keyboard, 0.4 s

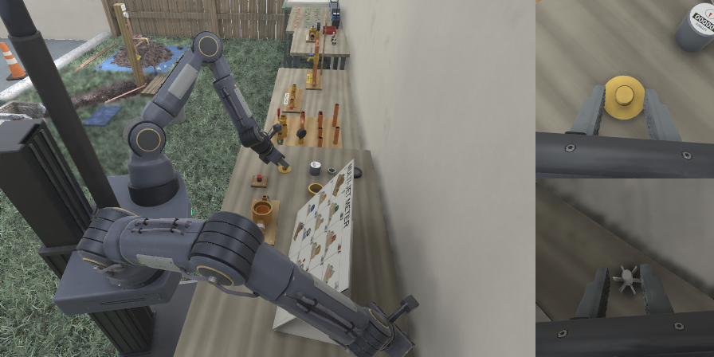R 293 760 328, 55 75 36, 55 0 -84, 31. L 51 780 997, 52 79 34, 55 0 -84, 39. Base. Camera 1673, -1 66 76, 100 1 0

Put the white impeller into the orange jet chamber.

R> d5 f14 w1 l1
